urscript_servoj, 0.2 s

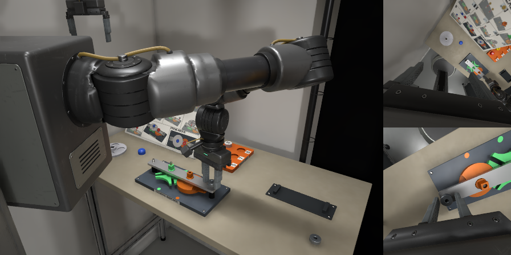R joints 97 62 -124 135 -67 -16 -164, 335 -378 74, 0 0 -100, 62 78 0, 37. L joints 140 -6 -126 69 -75 61 156, 539 51 470, 0 0 -100, 0 -100 0, 110. Torso joints 817. Base. Camera -363 -446 586, 89 16 -42, 17 -99 -2
servoj([1.7015, 1.0897, -2.1624, 2.3481, -1.1741, -0.2844, -2.8580]) # right
rq_move(168) # right
servoj([2.4510, -0.0965, -2.1999, 1.2004, -1.3062, 1.0610, 2.7162]) # left
rq_move(0) # left
set_torso([0.817])
set_base([0.000, 0.000, 0.0000])

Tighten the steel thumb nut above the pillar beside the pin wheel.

servoj([1.7013, 1.0911, -2.1622, 2.3491, -1.1743, -0.2852, -2.8504]) # right
rq_move(254) # right
set_base([0.000, 0.000, 0.0002])
